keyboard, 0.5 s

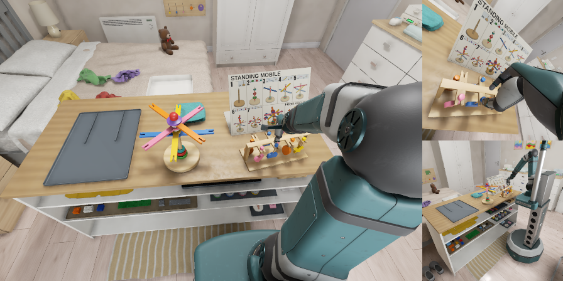R 258 561 491, 0 100 2, 26 -2 97, 13, tips 15 27 124, 15 67 125, 6 43 74. Base. Head -5 50. Camera 1525, 0 77 64, 100 0 0

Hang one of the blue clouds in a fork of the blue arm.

> d12 f11 s2 e1
